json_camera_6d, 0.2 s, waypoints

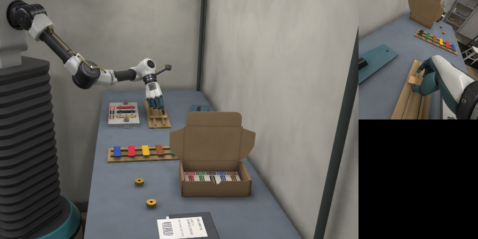R -78 -45 1722, 27 89 36, 11 35 -93, 22, tips 15 21 124, 15 73 125, 6 43 74, -10 40 66, -21 39 60. Base. Camera 652, 3 -93 -37
{"arm": {"position": [-0.078, -0.045, 1.722], "rotation": [0.956, -0.293, 0.006, 0.112, 0.347, -0.931], "gripper": 0.022, "thumb": [0.015, 0.021, 0.124], "index": [0.015, 0.073, 0.125], "middle": [0.006, 0.043, 0.074], "ring": [-0.010, 0.040, 0.066], "little": [-0.021, 0.039, 0.060]}, "base": [0.000, 0.000, 0.000]}

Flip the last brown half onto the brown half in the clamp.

{"arm": {"position": [-0.076, -0.044, 1.723], "rotation": [0.958, -0.287, 0.011, 0.114, 0.344, -0.932], "gripper": 0.023, "thumb": [0.016, 0.021, 0.124], "index": [0.015, 0.073, 0.125], "middle": [0.006, 0.043, 0.074], "ring": [-0.010, 0.040, 0.066], "little": [-0.021, 0.039, 0.060]}, "base": [0.000, 0.000, 0.000]}
